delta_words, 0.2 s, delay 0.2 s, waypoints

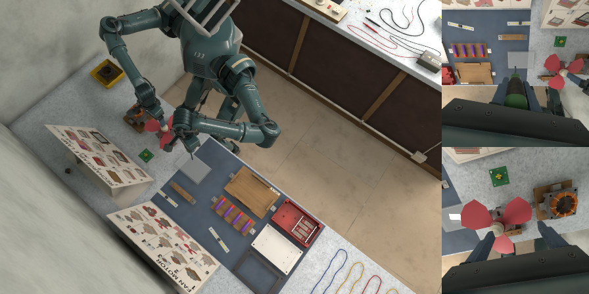R -300 1252 685, 0 100 0, -76 0 65, 90. L -124 1102 480, 1 100 0, -60 1 80, 29. Base. Camera 1422, 0 92 40, 100 0 0

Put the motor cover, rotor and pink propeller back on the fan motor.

R right 38 up 12 near 30 ccw 1 L right 1 tipaway 0 close 28 B500500500
